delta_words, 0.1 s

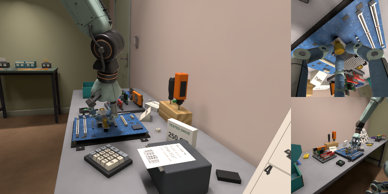R -130 223 578, -12 94 32, -67 -31 67, 26, tips 0 -21 147, 18 10 147, -18 10 147. Base. Camera 303, 1 25 97, 100 -4 0

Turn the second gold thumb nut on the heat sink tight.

R down 4 away 1 tipaway 2 ccw 13 tipright 5t500500500i500500500m500500500
